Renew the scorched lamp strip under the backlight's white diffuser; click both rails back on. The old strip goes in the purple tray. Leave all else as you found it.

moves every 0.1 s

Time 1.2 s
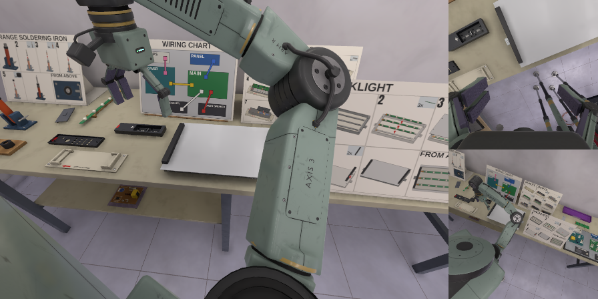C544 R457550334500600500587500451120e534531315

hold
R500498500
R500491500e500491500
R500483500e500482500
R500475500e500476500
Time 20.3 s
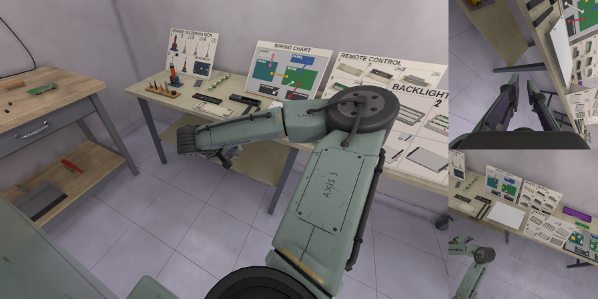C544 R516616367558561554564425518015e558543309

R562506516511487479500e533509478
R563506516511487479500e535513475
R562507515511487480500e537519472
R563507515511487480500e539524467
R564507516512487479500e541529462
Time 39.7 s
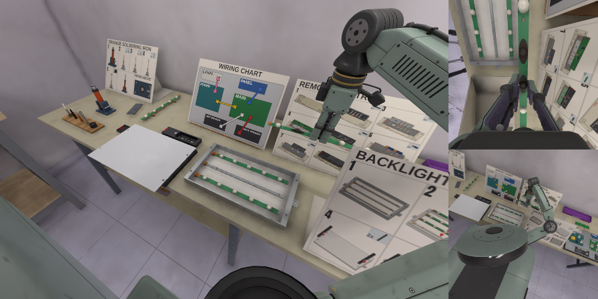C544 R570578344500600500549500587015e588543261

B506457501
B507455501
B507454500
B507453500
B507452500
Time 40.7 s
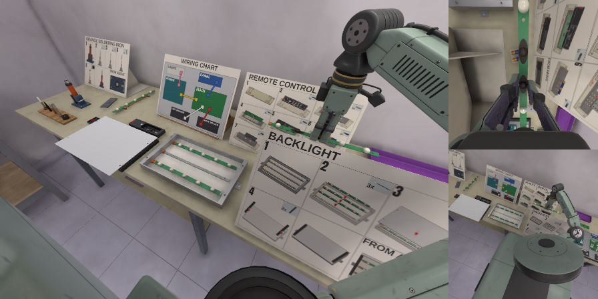C544 R570578344500600500549500587015e588543261

B507453500
B507453500
B507455501
B507456501
B507457500
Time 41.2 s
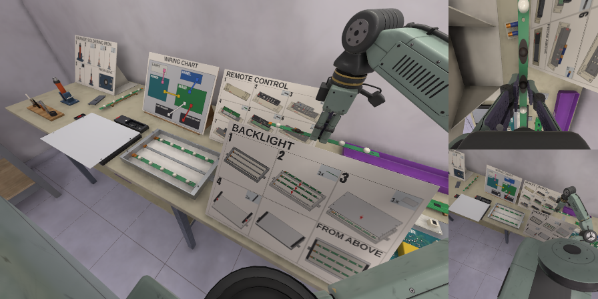C544 R570578344500600500549500587015e591543261

B506458500
B506461500
B506462501
B506464500
B505466500
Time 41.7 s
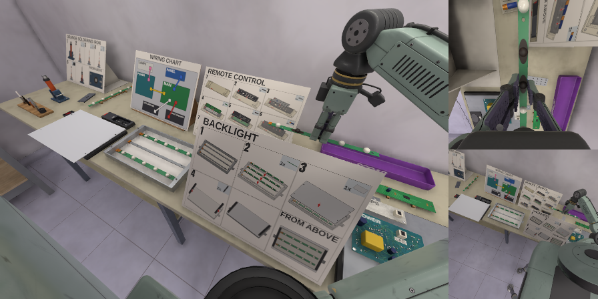C544 R570578344500600500549500587015e589543261

B505469500
B504470501
B504472500
B504475500
B504478500
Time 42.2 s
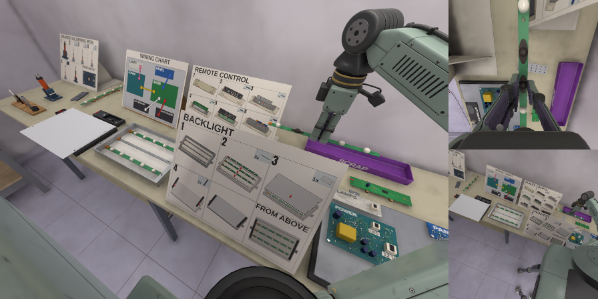C544 R570578344500600500549500587015e589543261

B503482500
B502484500
B502487500
B501490500
B501493500
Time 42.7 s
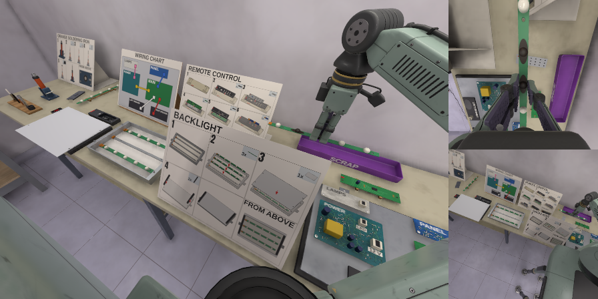C544 R570578344500600500549500587015e590543261

hold
hold
hold
hold
hold
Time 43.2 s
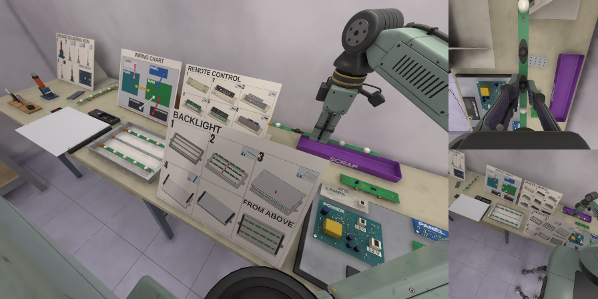C544 R570578344500600500549500587015e591543261

R507503503
R515508508
R528515514
R539520519e502512510
R549524524e501514514
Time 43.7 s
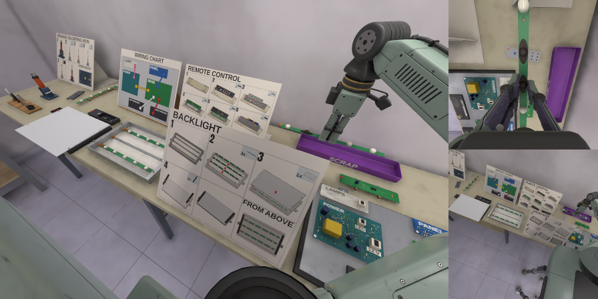C544 R583584350499600499548501587015e591547264

R553526526501501499500e500516519
R556528528e498517524
R557529528501501499500e495515528
R555529527e492516532
R552530526e488515534
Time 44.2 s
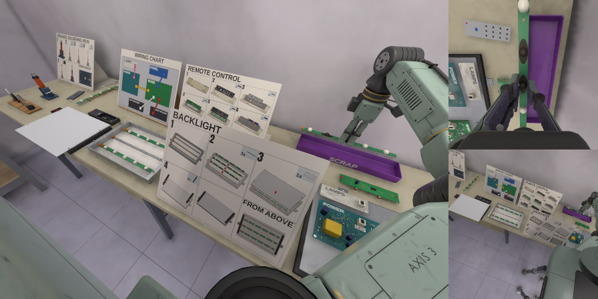C544 R611599364498600499550502587015e589556277

R541530521
R531530516
R520524510
R512517506
R505508503
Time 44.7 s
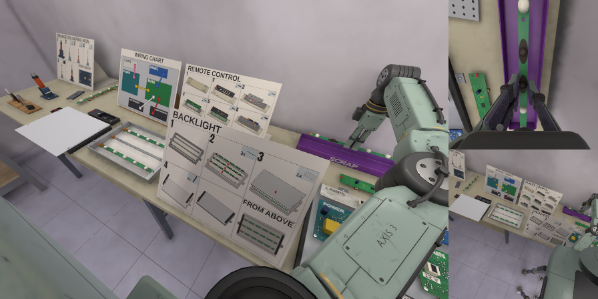C544 R623610370499600500550500587015e585563289

R501503501
hold
R500500500500501500500
hold
hold
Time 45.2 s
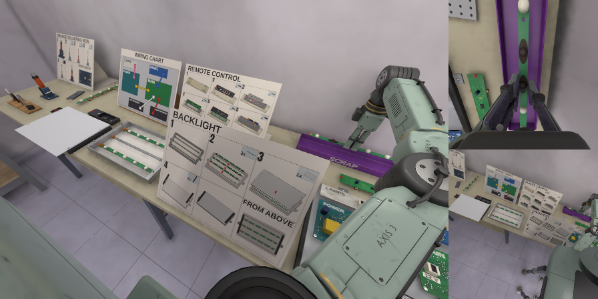C544 R623611370500600500550500586015e585563289

R500505500
R499511499
R499520498
R500524498
R500523499
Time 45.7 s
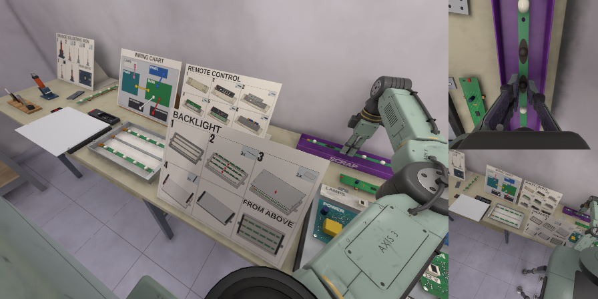C544 R623619369500600500550500586015e586567287

R500518500
R500512500
R500509500500500500515
hold
R500501500
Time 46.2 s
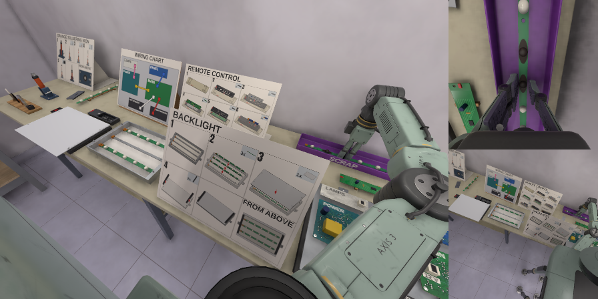C544 R623624369500600500550500586024e587570287

hold
hold
hold
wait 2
R500493500e499492501
R499483500500501500500
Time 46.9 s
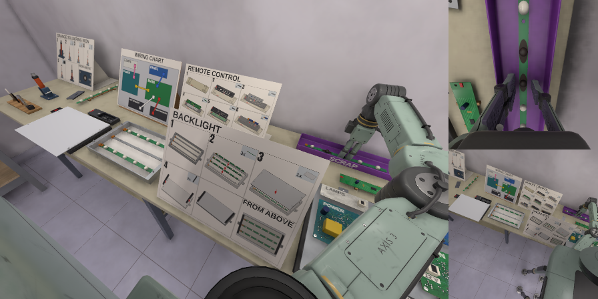C544 R623622369500600500550500586030e587569287

R495469498500503500500
R488459494500507500500
R476454488500514500500
R464456482500520500500e510476472
R456459479499524500500e508474470
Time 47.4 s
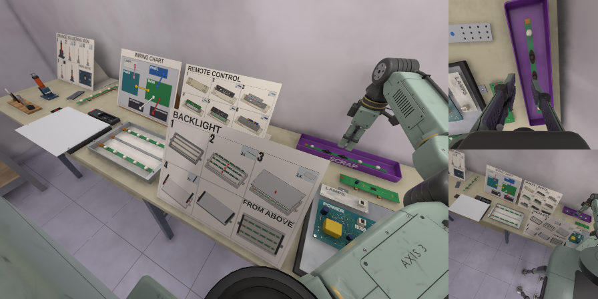C544 R614604365500600501565499576030e589560279

R453460478499527501500e505474473
R450464479500529501500e503478477
R448469481500531501500e500479480
R445475482499532501500e497478485
R444480484499533502500e496479489
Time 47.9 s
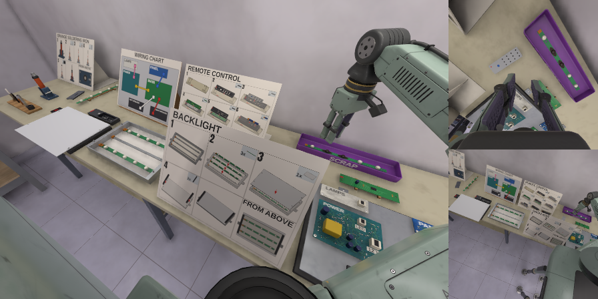C544 R585586354501600500596499528030e590547267

R444486486499533502500e495481492
R446490488500533502500e493481496
R445492489500533501500e492483498
R446492489500533501500e495492503
R450493490500531501500e495494506
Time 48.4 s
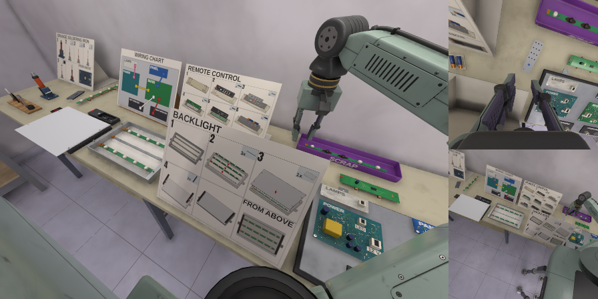C544 R557580348501600501596499471030e587538264

R459495492500526502500e496497508
R470496494499518502500e498501508
R482497496499511501500e500504507
R491499499e501504505
hold
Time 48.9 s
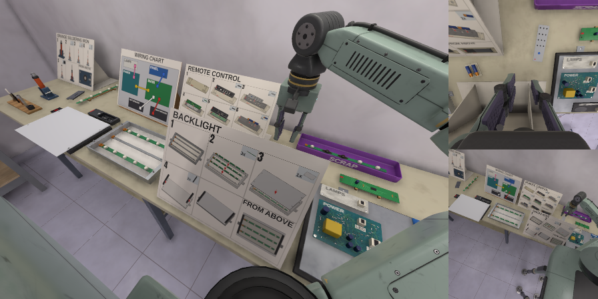C544 R546579346500600500586500449030e586538268

R499500500500500501500
R500500500
hold
B500501500
B500503500
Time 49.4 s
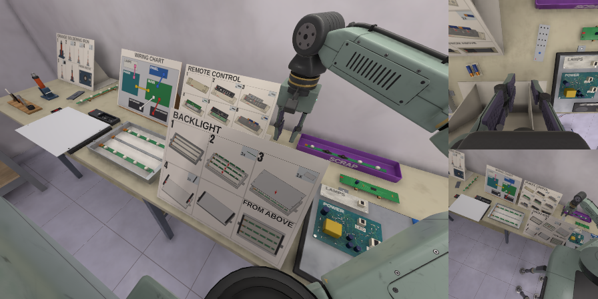C544 R546579346500600500586500449030e586539268

B500506500
B500508500
B500510500
B500512500
B499515500
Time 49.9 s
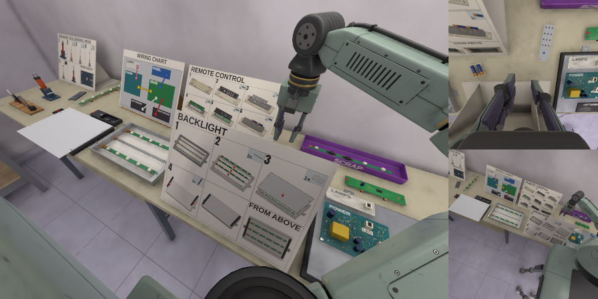C544 R546579346500600500586500449030e587539267

B499518500
B499520500
B500521500
B500523500
B500525500
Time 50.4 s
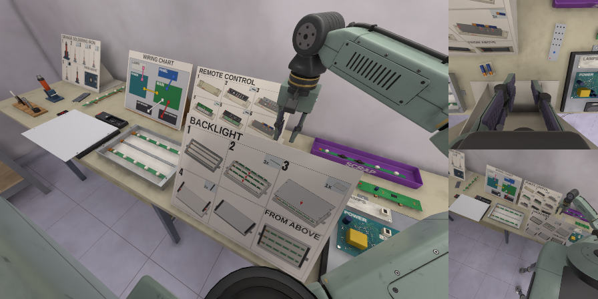C544 R546579346500600500586500449030e588539267

B499528500
B499530500
B499531500
B500533500
B500535500
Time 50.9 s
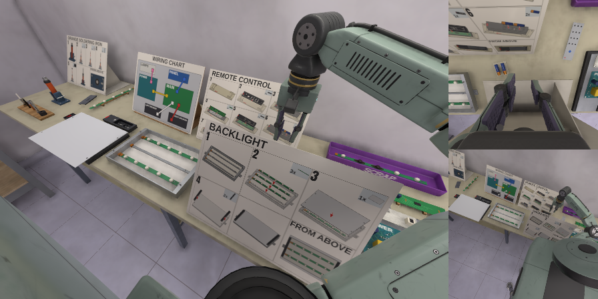C544 R546579346500600500586500449030e588539267

B499536500
B499538500
B499540500
B499541500
B499542500
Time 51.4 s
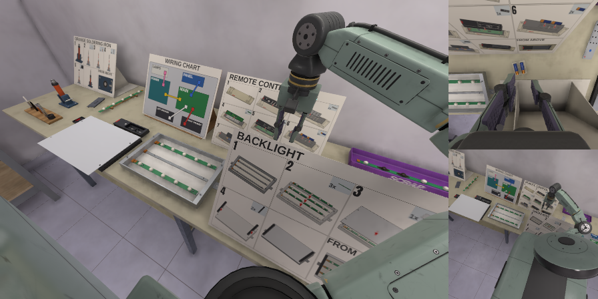C544 R546579346500600500586500449030e588539267

B499543500
B499545500
B499546501
B499546501
B499546500
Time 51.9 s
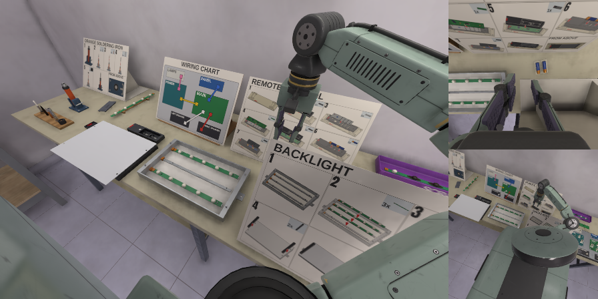C544 R546579346500600500586500449030e588539267

B499547500
B499548500
B499548500
B499548500
B499548500
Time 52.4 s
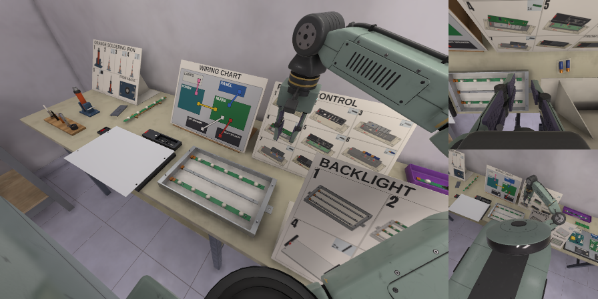C544 R546579346500600500586500449030e586539268

B499549500
B499550500
B499549500
B499549500
B500548500
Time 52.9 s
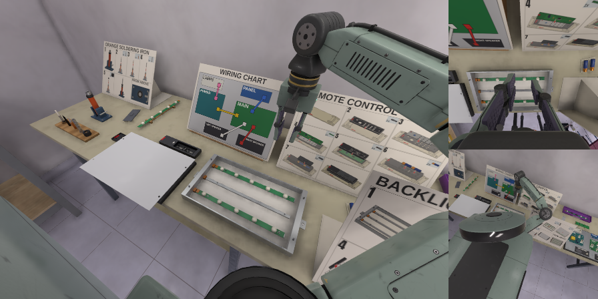C544 R546579346500600500586500449030e589539266

B500547500
B499547500
B499547500
B499546500
B499544500
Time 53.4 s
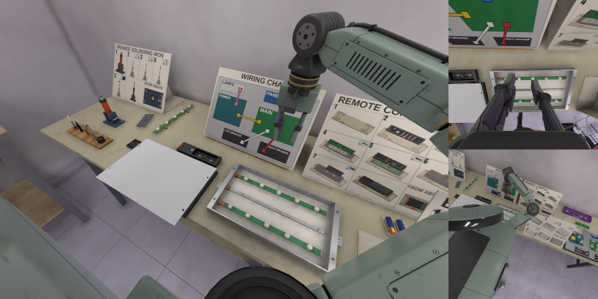C544 R546579346500600500586500449030e589539267

B499543500
B499542500
B499541500
B499540500
B499538500
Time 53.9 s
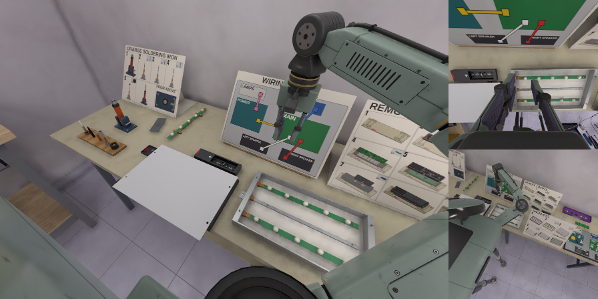C544 R546579346500600500586500449030e587539268

B499536500
B499535500
B500533500
B500532500
B500530501
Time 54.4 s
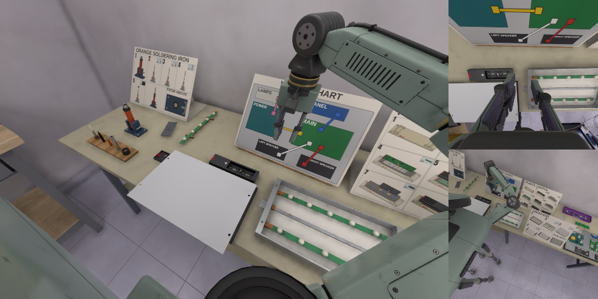C544 R546579346500600500586500449030e588539267

B499528501
B499526500
B499524499
B500522500
B500519500
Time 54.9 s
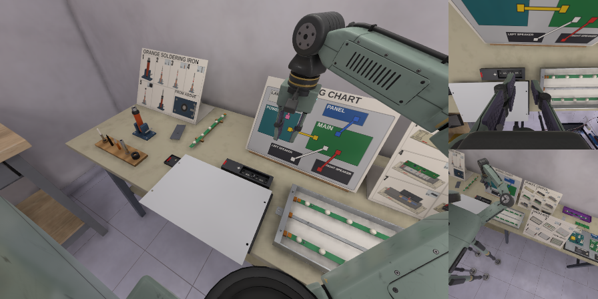C544 R546579346500600500586500449030e587539267

B500518500
B499515500
B499513500
B500511500
B500509500
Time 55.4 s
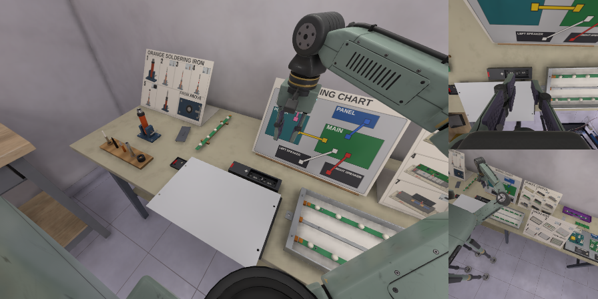C544 R546579346500600500586500449030e587539267

B500506500
B500503500
hold
hold
R495502505
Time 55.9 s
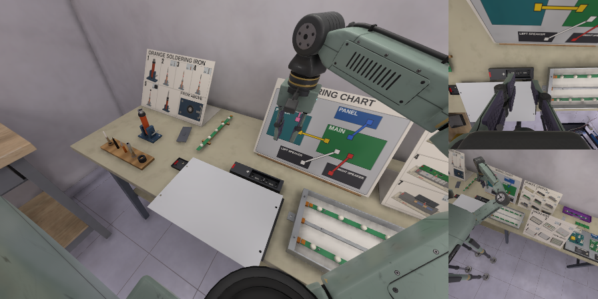C544 R546579346500600500586500449030e586539268

R488505511
R479510521
R471513529
R463516536e479501542
R458518540e474502545
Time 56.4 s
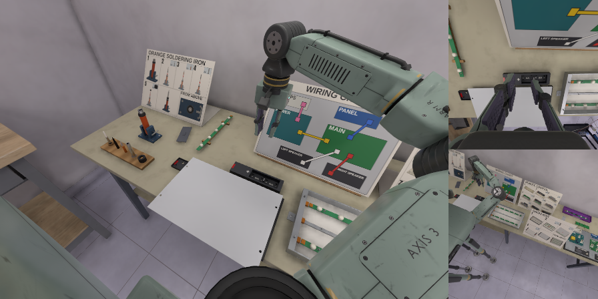C544 R532585360500600499586500449030e581540282

R456519541e471505547
R456519542e468508546
R457520544e465510545
R460521545e462513543
R461523547e459516541
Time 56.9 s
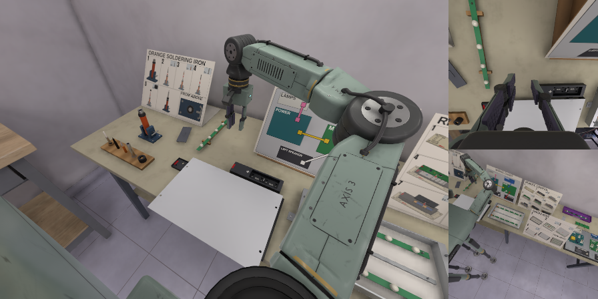C544 R513595380500600499586500449030e563544306

R465524547e457518538
R468525548e454520535
R471526548e450522532
R476525544e451520526
R481521538e453519522
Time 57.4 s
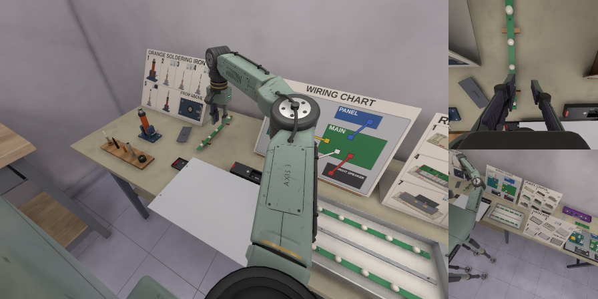C544 R496608406500600499586500449030e538554324

R488514527
R493510517
R498504509
hold
hold
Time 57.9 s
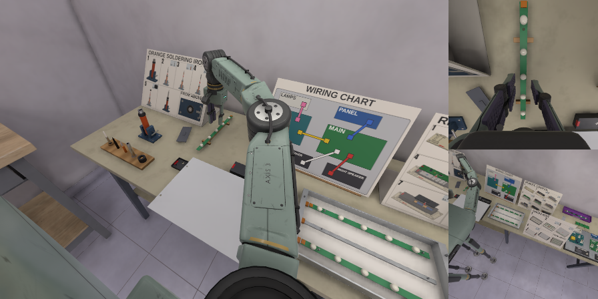C544 R493612412500600500586500449030e526559329

hold
hold
R500505500
R500511500
R500518500
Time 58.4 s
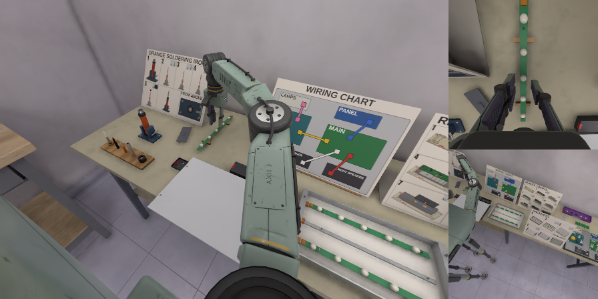C544 R493615412500600500586500449030e527560329

R500521500
R500520499
R500516500
R500512500
R500509500
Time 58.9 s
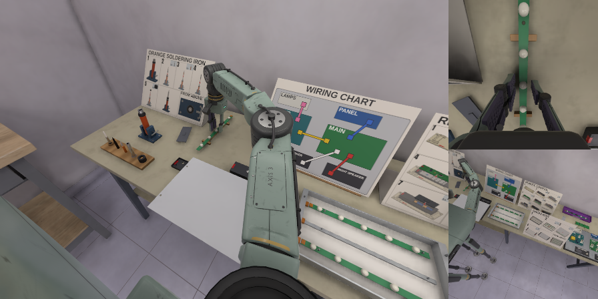C544 R493623412500600500586500449030e529565329

R500506500
R500502500
hold
R500499500500500500470
hold
hold
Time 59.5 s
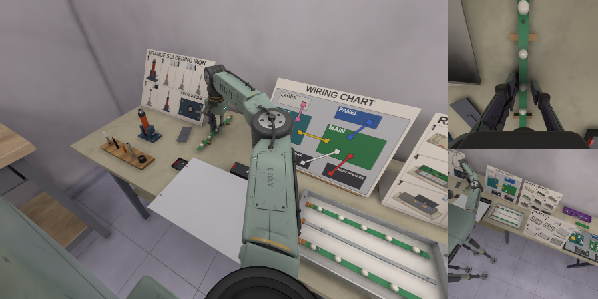C544 R493624412500600500586500449025e529565329

hold
hold
hold
hold
hold
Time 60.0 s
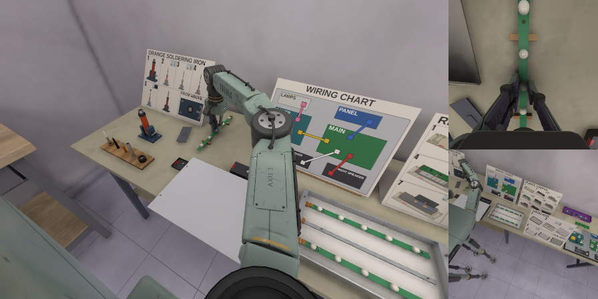C544 R493624412500600500586500449015e529565329

hold
hold
R500493500
R500485500e498489498
R500472498
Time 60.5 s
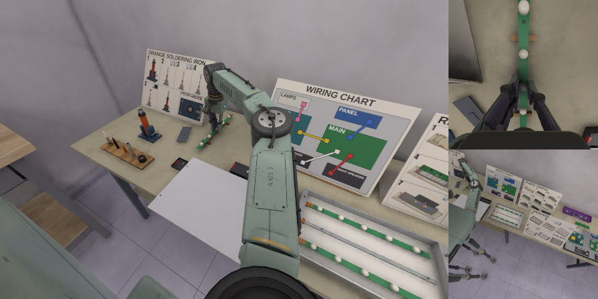C544 R493621412500600500586500449015e529564329

R502465494500498500500
R508470478500494500500
R515484459500489500500
R521494444499485500500e566485470
R522498438499483500500e562486466
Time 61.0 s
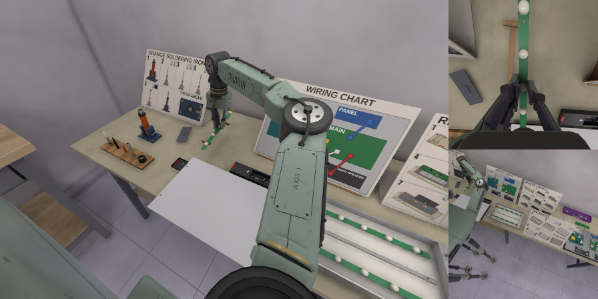C544 R498610398500600501592500461015e546555321

R523500436498482500500e556488463
R525501436498482500500e551493461
R528501439498482501500e548498459
R531501440498482500500e545499456
R536500442498482500500e542500452
